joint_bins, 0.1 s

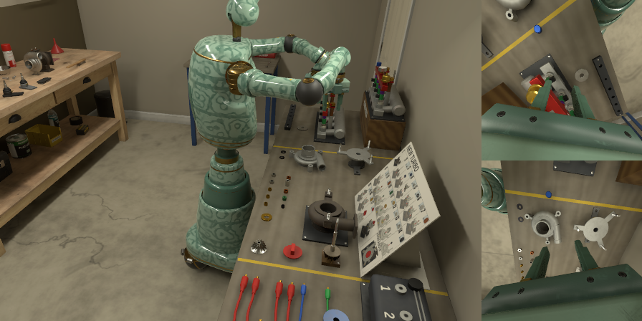R joints 101 51 -83 110 -126 124 103, 437 -238 264, 0 0 -100, 100 5 0, 50. L joints 98 16 -91 95 128 -110 -36, 442 21 203, 0 0 -100, -48 88 1, 40. Torso joints 374. Base. Camera -70 -1654 851, 7 86 -50, 100 -8 0

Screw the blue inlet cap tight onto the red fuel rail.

128 130 128 129 128 128 127 115 128 115 123 121 125 136 152 92 128 128 128 128
